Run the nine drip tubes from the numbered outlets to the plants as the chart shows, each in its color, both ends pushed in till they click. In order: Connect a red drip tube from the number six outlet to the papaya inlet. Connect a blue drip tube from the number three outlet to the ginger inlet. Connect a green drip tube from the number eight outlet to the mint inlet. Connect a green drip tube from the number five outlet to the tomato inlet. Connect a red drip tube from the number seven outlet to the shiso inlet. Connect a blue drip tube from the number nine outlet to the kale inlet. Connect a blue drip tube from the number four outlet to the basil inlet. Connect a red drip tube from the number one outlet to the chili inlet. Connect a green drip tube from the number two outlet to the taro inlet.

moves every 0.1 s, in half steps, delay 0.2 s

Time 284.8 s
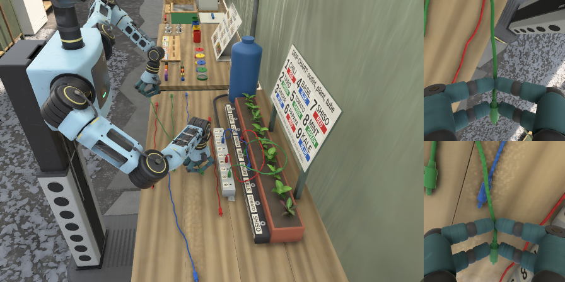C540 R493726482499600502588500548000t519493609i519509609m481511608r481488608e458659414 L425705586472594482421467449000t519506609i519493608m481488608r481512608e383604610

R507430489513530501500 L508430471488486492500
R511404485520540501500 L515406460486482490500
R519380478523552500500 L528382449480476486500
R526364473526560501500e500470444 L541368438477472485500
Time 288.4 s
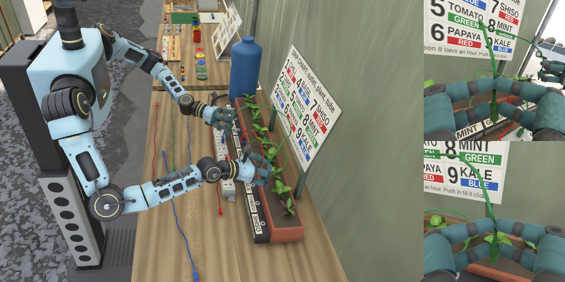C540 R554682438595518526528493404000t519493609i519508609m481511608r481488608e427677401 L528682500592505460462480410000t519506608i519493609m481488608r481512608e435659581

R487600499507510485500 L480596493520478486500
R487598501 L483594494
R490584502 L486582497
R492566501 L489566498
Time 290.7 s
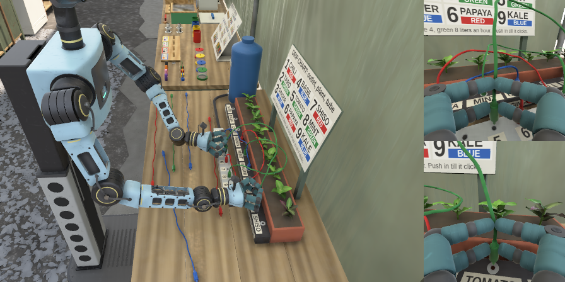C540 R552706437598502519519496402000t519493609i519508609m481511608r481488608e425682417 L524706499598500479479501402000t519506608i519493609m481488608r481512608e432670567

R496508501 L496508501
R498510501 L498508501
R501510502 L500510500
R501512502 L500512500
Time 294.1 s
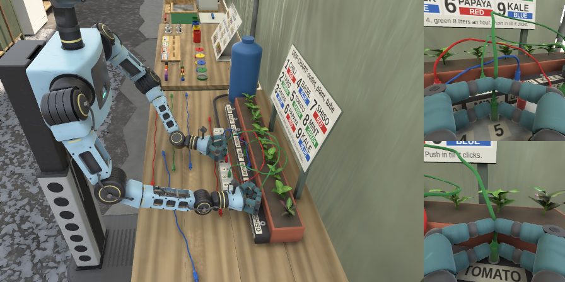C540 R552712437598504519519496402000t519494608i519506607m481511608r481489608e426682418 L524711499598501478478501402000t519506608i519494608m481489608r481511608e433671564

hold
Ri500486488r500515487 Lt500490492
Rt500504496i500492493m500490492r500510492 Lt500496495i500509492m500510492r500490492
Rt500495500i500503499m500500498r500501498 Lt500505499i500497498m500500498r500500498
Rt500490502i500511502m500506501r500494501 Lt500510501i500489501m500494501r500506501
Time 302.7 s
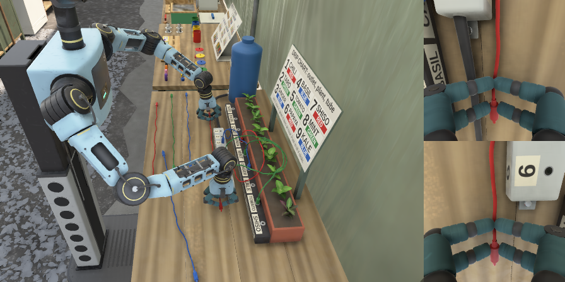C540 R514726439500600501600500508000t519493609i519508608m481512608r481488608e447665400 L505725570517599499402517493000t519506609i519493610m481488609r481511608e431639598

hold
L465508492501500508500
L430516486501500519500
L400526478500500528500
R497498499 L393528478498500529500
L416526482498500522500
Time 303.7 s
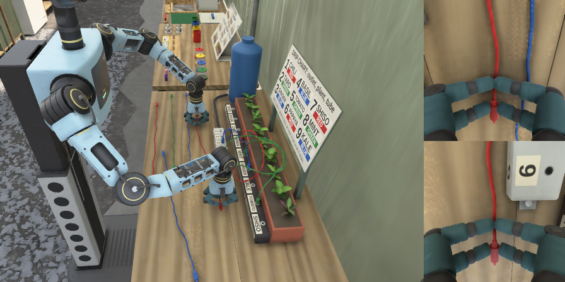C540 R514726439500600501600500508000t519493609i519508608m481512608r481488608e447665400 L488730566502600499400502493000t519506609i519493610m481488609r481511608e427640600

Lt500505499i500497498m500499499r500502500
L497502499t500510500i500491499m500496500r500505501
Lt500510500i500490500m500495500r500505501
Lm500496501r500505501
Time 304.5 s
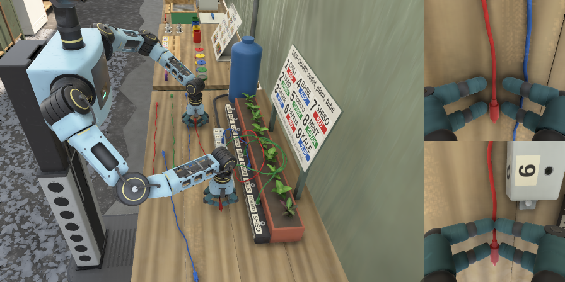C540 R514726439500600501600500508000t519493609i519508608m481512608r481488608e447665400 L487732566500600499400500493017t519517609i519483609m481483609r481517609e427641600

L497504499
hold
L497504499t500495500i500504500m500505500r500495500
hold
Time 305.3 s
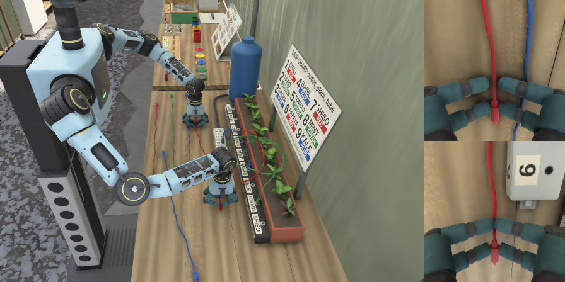C540 R514726439500600502600500508000t519493609i519508608m481512608r481488608e447665400 L487733566501600499400500493008t519511609i519487609m481488609r481513609e427641599

Lt500495500i500505500
Lt500495500i500505500
L498502501t500500499i500501500m500500501r500500501
L498496501t500498498i500504497m500504498r500496498
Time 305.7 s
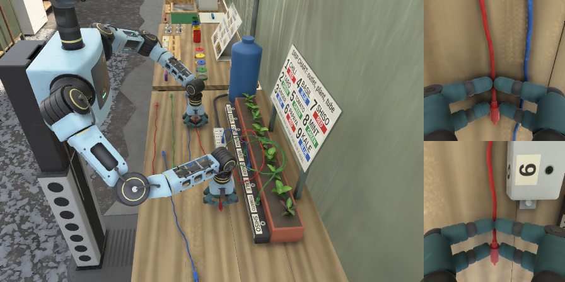C540 R514726439500600502600500508000t519493609i519508608m481512608r481488608e447665400 L487733566501600499400501493000t519506610i519491610m481487609r481514609e427641599

L498486501t500496496i500507495m500507496r500493496
L497464499t500494496i500509494m500509495r500491495e501480508
L497446499
L497452499
hold
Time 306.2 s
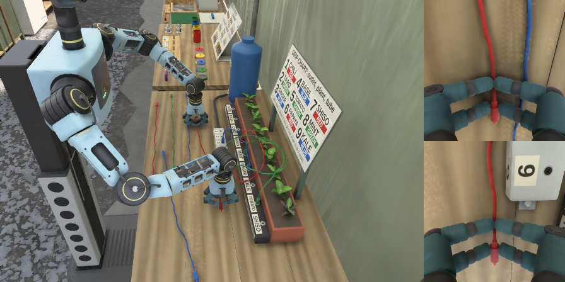C540 R514726439499600501600500508000t519493609i519508608m481512608r481488608e447665400 L487730566501600499400500493000t519506609i519492609m481489608r481512608e427639601

hold
hold
hold
L497498499
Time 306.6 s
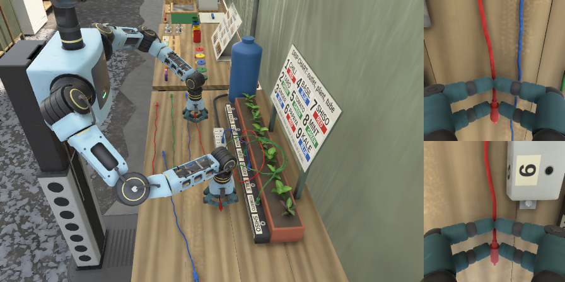C540 R514726439500600501600500508000t519493609i519508608m481512608r481488608e447665400 L487726566501600499400501493000t519506609i519492609m481489608r481512608e426638601

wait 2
R478488500 L499488496
R460480502 L499480492
R441470503 L498470490
R433468504 L498466488
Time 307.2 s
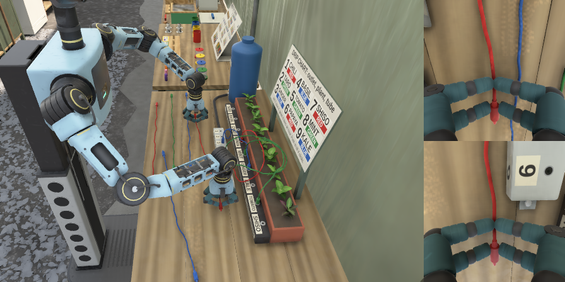C540 R513725439500600501600500508000t519493609i519508608m481512608r481488608e446665399 L487725566500600499400500493000t519506609i519492609m481489608r481512608e426637602

R433466504 L499466487
R436468505 L500468489
R452478503 L499478492
L499486496
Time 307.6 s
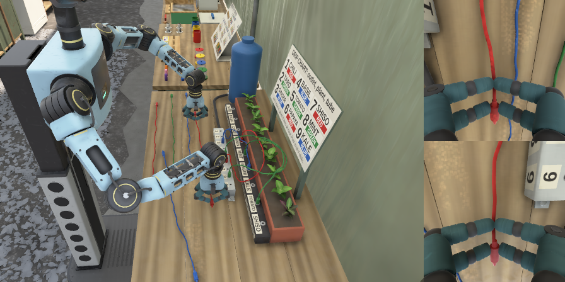C540 R503720440500600502600500508000t519493609i519508608m481512608r481488608e440666393 L487720564501600499400501493000t519506609i519492609m481489608r481512608e426636602

L497494497501500502500
hold
hold
hold
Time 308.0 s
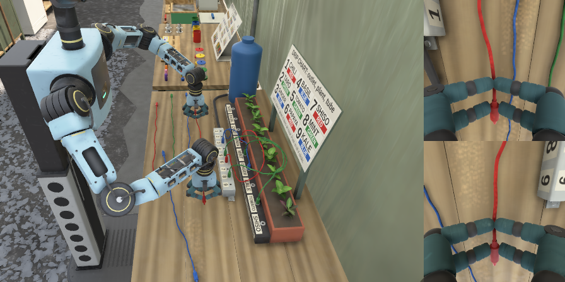C540 R499718440500600502600500508000t519493609i519508608m481512608r481488608e438666392 L487718563500600499400500493000t519506609i519492609m481489608r481512608e426635602

B500499500
B500493500
B500481500
B500466500
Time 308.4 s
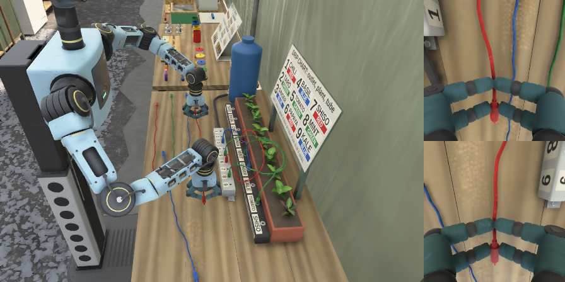C540 R499718440500600501600500508000t519493609i519508608m481512608r481488608e438666392 L487718563500600499400500493000t519506609i519492609m481489608r481512608e426635602

B500454500
L500494489 B500444500
B500438500
B500436501
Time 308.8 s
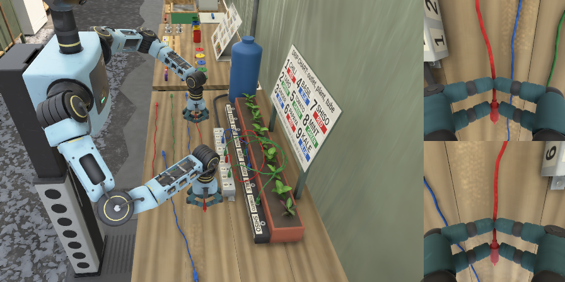C540 R500718425500600501600500508000t519493609i519508608m481512608r481488608e440666374 L488718549500600499400500493000t519506609i519492609m481489608r481512608e428635584

B500438501
B500443500
B500451500
B500463500
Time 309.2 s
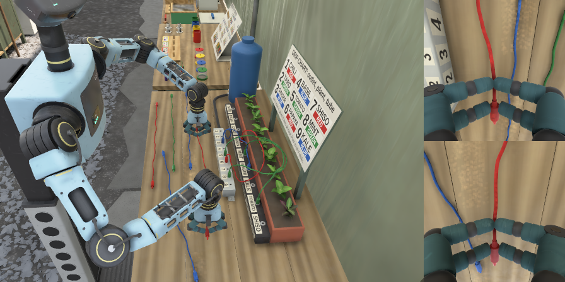C540 R502718400500600502600500508000t519493609i519508608m481512608r481488608e442666349 L491718523500600499400500493000t519506609i519492609m481489608r481512608e430635559

B500476500
R497496508
hold
hold
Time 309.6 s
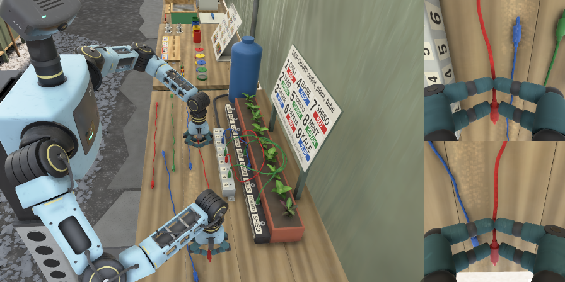C540 R504718385500600502600500508000t519493609i519508608m481512608r481488608e444666338 L492718509500600499400500493000t519506609i519492609m481489608r481512608e431635548

hold
hold
hold
hold
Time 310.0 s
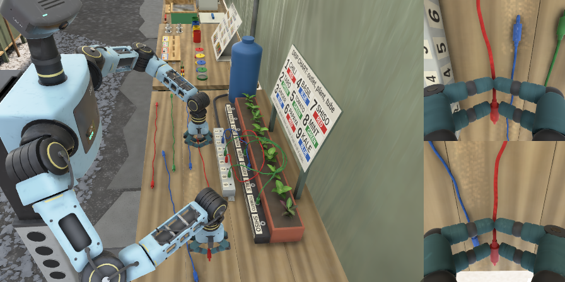C540 R503718387500600501600500508000t519493609i519508608m481512608r481488608e443666338 L492718510500600499400500493000t519506609i519492609m481489608r481512608e431635549

hold
hold
hold
hold
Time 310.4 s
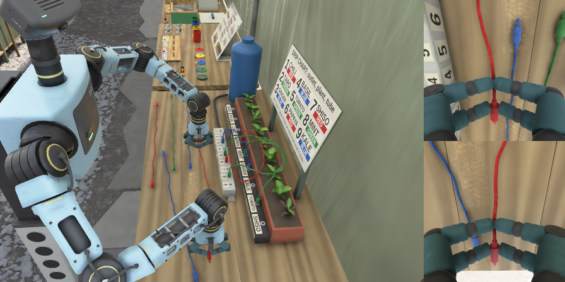C540 R503718386500600502600500508000t519493609i519508608m481512608r481488608e443666338 L492718510500600499400500493000t519506609i519492609m481489608r481512608e431635549

R498480501504504499500 L499480496498496501500
R501456504510510498500 L502456493494494500500
R505424509518518496500 L507424489490488502500
R509396514526524495500 L511398485485482501500
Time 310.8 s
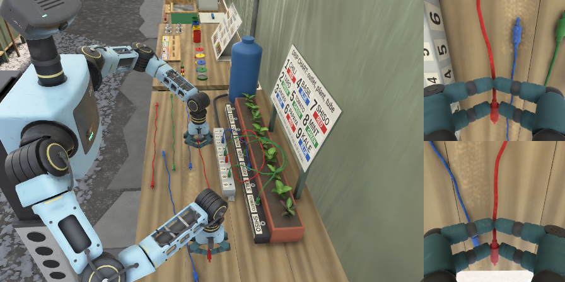C540 R504717387500600502600500507000t519493609i519508608m481512608r481488608e443666338 L492717510500600498400499492000t519506609i519492609m481489608r481512608e431635549

R517370517533532492500 L520372480480474503500
R527352520538538492500 L529354476475468503500
R538342522544542492500e525482499 L540344476472462504500
R547340523547546493500e535470497 L550342475467456504500
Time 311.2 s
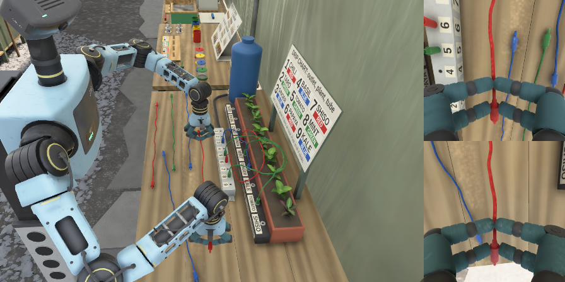C540 R505701389504599515600497494000t519493609i519508608m481512608r481488608e444664336 L494701507500600490402498482000t519506609i519492609m481489608r481512608e429630551

R559342525549548494500e543470505 L562344477463450505500
R569346525550548496500 L572348475459444505500
R576356527551546498500 L578358475456442502500e533474485
R583368528551544500500 L584370474452438499500e529476487
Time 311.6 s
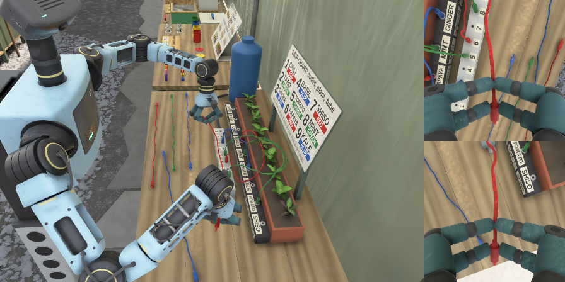C540 R513677393514592536595497469000t519493608i519508609m481512608r481488608e449660336 L502678503502597474408491461000t519506609i519492609m481489608r481512608e432626550

R586386529548540503500 L585386476448438494500
R586406529547534506500 L583404477446440488500
R583426528541528508500 L580422478444444483500
R582444529540524509500 L573440479441448475500
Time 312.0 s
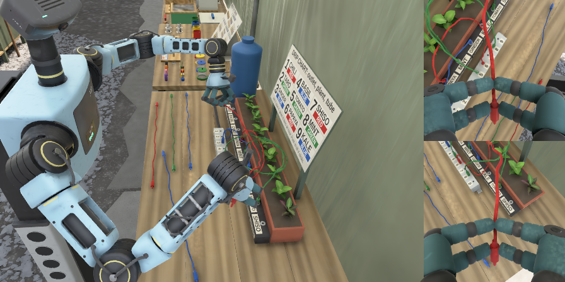C540 R527657398524581554585509449000t519493608i519508609m481512608r481488608e458657343 L515658499514587454425479437000t519506609i519492609m481489608r481512608e436623549

R575464529533522509500 L565458480439454470500
R571482529529520508500 L554474479439460463500
R564500529524518506500 L545490479437466458500
R560514529520518503500 L537506480438470455500
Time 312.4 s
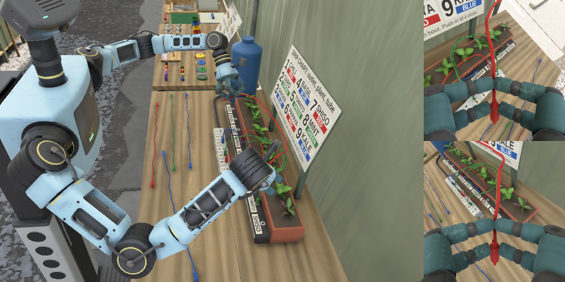C540 R539648402527570566578525442000t519493608i519508608m481512608r481488608e464654350 L527649495538568437440466428000t519505609i519492609m481489608r481512608e433626550

R554532529516522498500 L528524479441470452500
R550546530513528489500 L521542477446468452500
R543566529508538476500 L512562476459460454500
R536576527506548464500e436580522 L504578477473452461500
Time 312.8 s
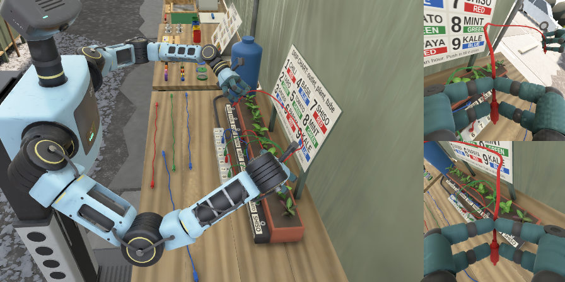C540 R549651407532563570571533438000t519493608i519508608m481512608r481488608e466655355 L534648491560534428442457431000t519505609i519492609m481489608r481512608e426635551

R524576523504550454500e417592525 L496582478493446471500
R512568519502548450500 L490576480507444480500
R503558514502544448500 L487566482520444484500e507490502
R497554510502540448500 L485560482527444488500e523486498
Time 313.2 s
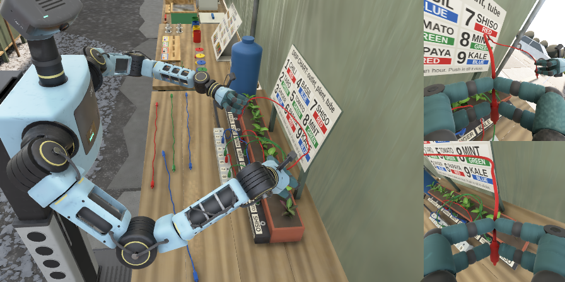C540 R556661411558554562560524424000t519493608i519508608m481512608r481488608e456667358 L536659488580511441450458424000t519505609i519492609m481489608r481512608e421646549

R495550508503538445500 L484556485534442487500e531502486
R492550507502538444500 L482558486538440488500e536526471
R490548508504536443500 L480556486544438486500
R488550509504536443500 L478556483545438483500
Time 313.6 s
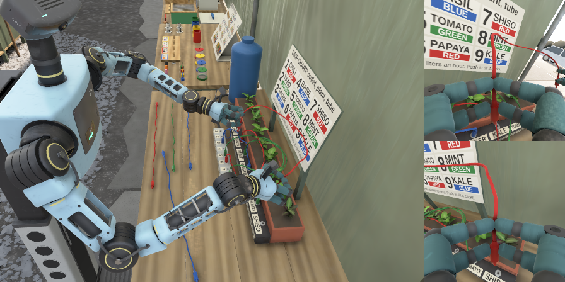C540 R557669412581534547547511412000t519493608i519508609m481512608r481488608e442677363 L535668486594510468472472408000t519505609i519492609m481489608r481512608e424645548

R487566511504530449500 L476570481540446483500
R484586515502522461500 L472588476533458485500
R483610517501514474500 L467610476522474490500
R481624518 L467622474511486494500e503560441
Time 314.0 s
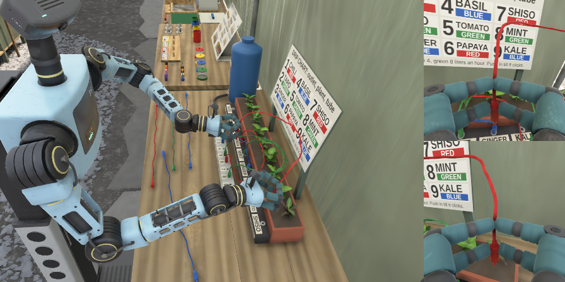C540 R556677413594508532532502405000t519493608i519508609m481512608r481488608e430682375 L532677485600505500500495400000t519505609i519492609m481489608r481512608e429655539

R484622515 L468620478
R486610509 L475608484
R489590506 L483588489
R493568503 L489568493
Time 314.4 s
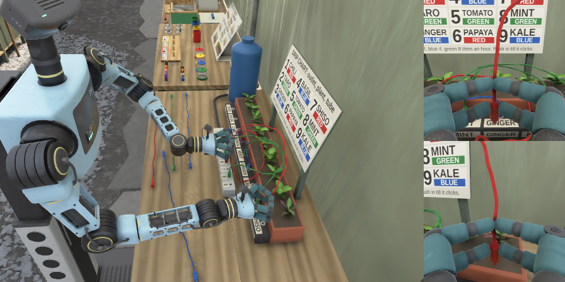C540 R554695416596500528528499404000t519493608i519508609m481512608r481488608e429683378 L528695482600501509509501400000t519505609i519492609m481489608r481512608e429664530

R496542500 L492542497
L495522498
hold
hold
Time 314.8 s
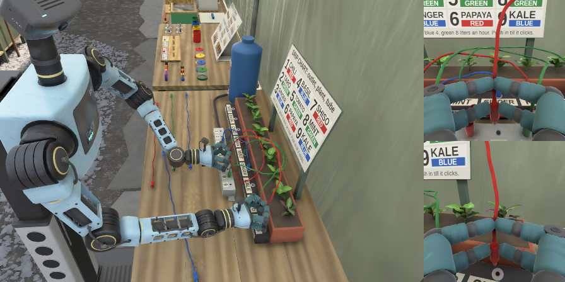C540 R553705416596500528528499404000t519493608i519508609m481512608r481488608e431682379 L526705481600500509509501400000t519505609i519492609m481489608r481512608e429667527

hold
hold
hold
hold
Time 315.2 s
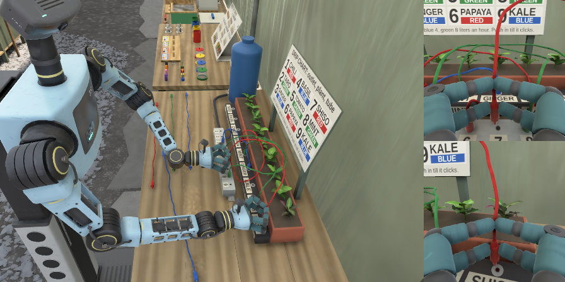C540 R553706416596500528528499404000t519493608i519508609m481512608r481488608e431682378 L526706481600501509509501400000t519505609i519492609m481489608r481512608e429667527

hold
R496502495 L498500494
R495504491 L496502489502500499500
R495506491 L496504489
R497506493 L497506493
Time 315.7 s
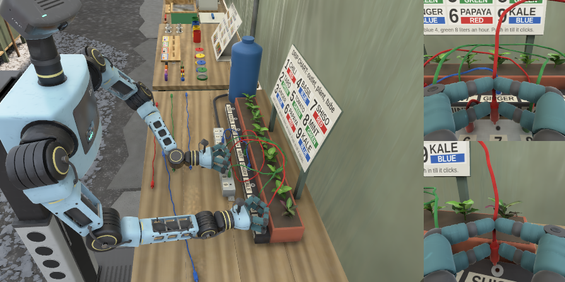C540 R553706416596500528528499404000t519493608i519508609m481512608r481488608e431682378 L526706481600501509509501400000t519505609i519492609m481489608r481512608e429667527

R499506496 L497506497
R499506498 L497506499
R500508500 L499508498
R500510500 L499510498
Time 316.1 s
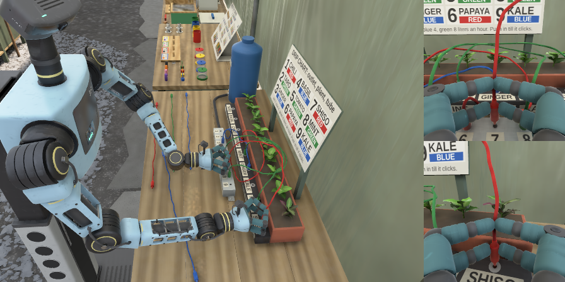C540 R553707415596500528528499404000t519493608i519508609m481512608r481488608e431682378 L526707479600501509509502400000t519505609i519492609m481489608r481512608e429668525

R500512500 L499512498
R498512501 L500512500
hold
hold
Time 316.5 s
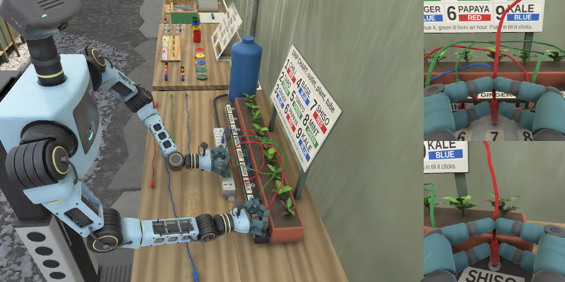C540 R553709415596500528528499404000t519493608i519508609m481512608r481488608e432682378 L526709479600501509509502400000t519505609i519492608m481489608r481512608e429669524

hold
hold
R499502498
hold
